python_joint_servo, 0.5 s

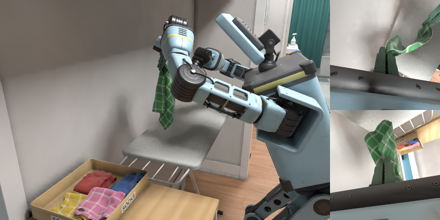R joints 119 51 -69 119 -88 63 14, 497 -101 1145, 41 62 -67, -85 53 -3, 2. L joints 134 18 -65 82 87 -92 -21, 559 17 1265, 44 -35 -82, -89 -10 -44, 2. Torso joints 417. Base. Camera 179 1155 1466, 29 -90 -33, -95 -30 -1
right.servo_j([2.072, 0.884, -1.196, 2.080, -1.541, 1.103, 0.236])
right.gripper.move(0.002)
left.servo_j([2.342, 0.308, -1.127, 1.434, 1.523, -1.612, -0.375])
left.gripper.move(0.002)
torso.move(0.417)
base.move(0.000, 0.000, 0.000)

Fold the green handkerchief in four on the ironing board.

right.servo_j([2.228, 0.787, -1.224, 2.001, -1.399, 1.449, 0.066])
right.gripper.move(0.000)
left.servo_j([2.354, 0.338, -1.147, 1.520, 1.606, -1.755, -0.365])
left.gripper.move(0.001)
torso.move(0.418)
